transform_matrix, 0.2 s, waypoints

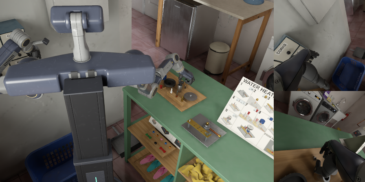R 460 -637 44, 0 0 -100, -21 -98 0, 12, tips 17 27 106, 17 66 108, 6 43 74, -10 41 66, -22 39 60. L 402 259 339, 0 0 -100, -100 0 0, 96, tips 15 12 123, 21 -106 124, 4 -106 125, -13 -107 122, -28 -102 104. Base. Camera -824 -51 1102, 76 -15 -64, -17 -98 2
right matrix: 0.978 -0.209 -0.003 0.460 -0.209 -0.978 0.000 -0.637 -0.003 0.001 -1.000 0.044; gripper: 0.012; thumb: 0.017 0.027 0.106; index: 0.017 0.066 0.108; middle: 0.006 0.043 0.074; ring: -0.010 0.041 0.066; little: -0.022 0.039 0.060
left matrix: 0.000 -1.000 -0.002 0.402 -1.000 0.000 0.000 0.259 0.000 0.002 -1.000 0.339; gripper: 0.096; thumb: 0.015 0.012 0.123; index: 0.021 -0.106 0.124; middle: 0.004 -0.106 0.125; ring: -0.013 -0.107 0.122; little: -0.028 -0.102 0.104
base: 0.000 0.000 0.000

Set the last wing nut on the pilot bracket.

right matrix: 0.978 -0.208 -0.001 0.461 -0.208 -0.978 -0.001 -0.637 -0.001 0.001 -1.000 0.044; ring: -0.010 0.040 0.065; little: -0.021 0.039 0.060
left matrix: 0.000 -1.000 -0.002 0.402 -1.000 0.000 -0.001 0.259 0.001 0.002 -1.000 0.339; little: -0.028 -0.104 0.102
